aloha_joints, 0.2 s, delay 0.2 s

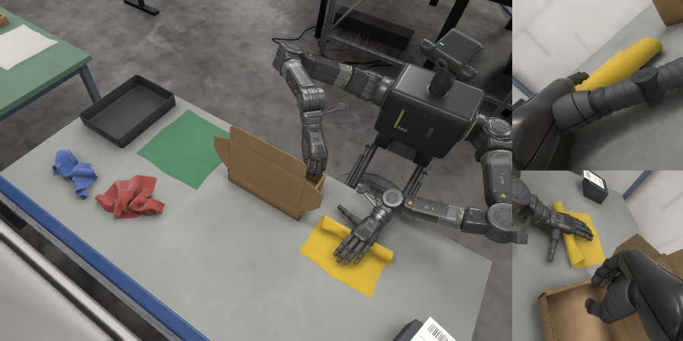R joints -47 118 77 107 109 -64 1, 493 -222 1005, 0 0 -100, 71 70 0, 25, tips 15 27 124, 21 67 125, 4 67 125, -13 67 121, -28 69 109. L joints 95 23 -107 106 10 -69 100, 588 -10 801, 48 -10 -87, -85 18 -49, 96, tips 123 -3 33, 25 -136 105, 4 -144 111, -16 -138 105, -38 -120 89. Torso joints 175. Base. Camera 1171 -32 1883, -51 -31 -80, -55 83 3
[1.661, 0.395, -1.869, 1.858, 0.166, -1.202, 1.739, 1.00, 0.123, -0.003, 0.033, 0.025, -0.136, 0.105, 0.004, -0.144, 0.111, -0.016, -0.138, 0.105, -0.038, -0.120, 0.089, -0.816, 2.066, 1.346, 1.869, 1.902, -1.119, 0.016, 0.26, 0.015, 0.027, 0.124, 0.021, 0.067, 0.125, 0.004, 0.067, 0.125, -0.013, 0.067, 0.121, -0.028, 0.069, 0.109, 0.175, 0.000, 0.000, 0.000]

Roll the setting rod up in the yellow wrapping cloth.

[1.654, 0.383, -1.855, 1.768, 0.178, -1.128, 1.713, 1.00, 0.122, 0.000, 0.032, 0.025, -0.136, 0.105, 0.004, -0.145, 0.110, -0.016, -0.138, 0.105, -0.038, -0.120, 0.089, -0.817, 2.067, 1.346, 1.866, 1.902, -1.118, 0.014, 0.27, 0.015, 0.026, 0.124, 0.021, 0.067, 0.126, 0.004, 0.068, 0.126, -0.013, 0.067, 0.121, -0.028, 0.070, 0.109, 0.174, 0.000, 0.000, 0.000]
